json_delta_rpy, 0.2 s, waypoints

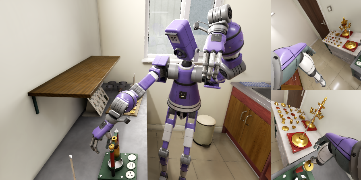R 722 -283 221, 0 0 -100, 82 -58 0, 33, tips 18 27 123, 24 75 125, 6 75 126, -10 41 66. L 586 121 620, 0 0 -100, -100 0 0, 96, tips 15 12 123, 21 -106 124, 4 -106 125, -13 -107 122. Base. Camera 1231 105 783, -85 -36 -38, -39 92 0

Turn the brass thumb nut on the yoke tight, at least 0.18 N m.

{"right": {"position": {"x": -16.9, "y": 0.8, "z": -2.1}, "rotation": {"roll": -0.2, "pitch": 0.1, "yaw": 0.2}, "grip": 0.40, "thumb": {"thumb_x": -5.9, "thumb_y": -5.9, "thumb_z": 0.5}, "index": {"index_x": 0.1, "index_y": 0.2, "index_z": 0.0}, "middle": {"middle_x": 0.0, "middle_y": 0.7, "middle_z": 0.0}, "ring": {"ring_x": 0.0, "ring_y": 0.1, "ring_z": -0.8}}, "left": {"position": {"x": -0.4, "y": 0.5, "z": 0.0}}}
